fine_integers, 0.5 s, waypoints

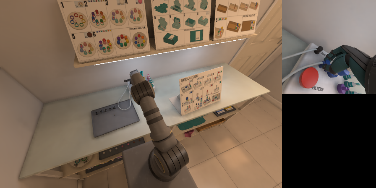R 683 -44 100, 4 -4 -100, 95 -32 5, 9, tips 14 28 104, 21 49 105, 7 50 104. Base. Head -19 49. Camera 11 134 735, 63 -21 -75, -32 -95 0
68337,-4400,9980,25019,17985,135,938,1423,2761,10374,2108,4921,10499,748,4996,10446,0,0,0,-3293,8490

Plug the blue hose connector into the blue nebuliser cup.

68212,-4317,10173,25070,18050,-6,0,1658,5578,9071,1753,3554,9912,452,3691,9777,2,6,3,-3290,8490
